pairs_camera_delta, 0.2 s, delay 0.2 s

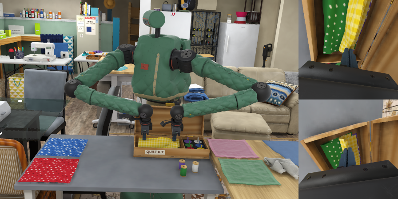R -32 239 1871, -5 82 57, -1 -58 82, 2. L 156 246 1877, -5 82 58, -1 -58 82, 2. Base. Camera 836, 5 -96 -28

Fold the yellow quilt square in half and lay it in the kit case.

R: position x=+0 y=+20 z=-14 rotation rx=-2.2 ry=+0.0 rz=-0.3 grip=+1 | L: position x=+0 y=+21 z=-14 rotation rx=-2.5 ry=+0.0 rz=-0.1 grip=-1 | base forward=+0 left=+0 turn_left=+0.0
